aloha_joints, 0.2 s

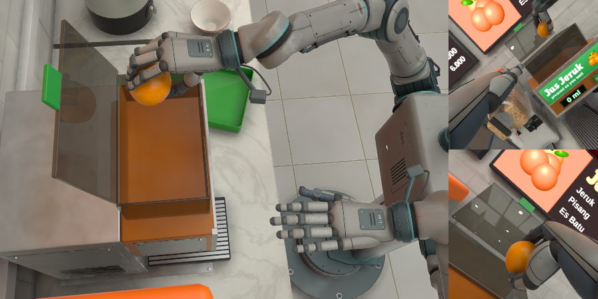R joints 147 5 55 50 -61 -49 53, 700 8 603, 65 10 -76, 75 12 65, 62, tips 15 9 122, 21 85 123, 4 87 123, -13 83 120, -28 83 106. L joints 150 72 94 123 -57 -109 85, 412 221 504, 47 0 -88, -88 0 -47, 27, tips 56 -103 74, 27 -140 92, 4 -150 97, -17 -141 92, -40 -120 81. Torso joints 835. Camera 601 395 1252, -4 -39 -92, -100 0 4
[2.614, 1.265, 1.638, 2.139, -0.988, -1.907, 1.486, 0.28, 0.056, -0.103, 0.074, 0.027, -0.140, 0.092, 0.004, -0.150, 0.097, -0.017, -0.141, 0.092, -0.040, -0.120, 0.081, 2.560, 0.091, 0.952, 0.865, -1.064, -0.857, 0.925, 0.66, 0.015, 0.009, 0.122, 0.021, 0.085, 0.123, 0.004, 0.087, 0.123, -0.013, 0.083, 0.120, -0.028, 0.083, 0.106, 0.835]

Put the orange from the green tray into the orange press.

[2.615, 1.264, 1.639, 2.140, -0.987, -1.907, 1.487, 0.28, 0.056, -0.103, 0.075, 0.027, -0.140, 0.092, 0.004, -0.150, 0.097, -0.018, -0.142, 0.092, -0.040, -0.120, 0.081, 2.564, 0.069, 0.938, 0.864, -1.075, -0.844, 0.952, 0.50, 0.014, 0.025, 0.120, 0.021, 0.076, 0.123, 0.005, 0.080, 0.122, -0.013, 0.080, 0.120, -0.028, 0.083, 0.106, 0.835]
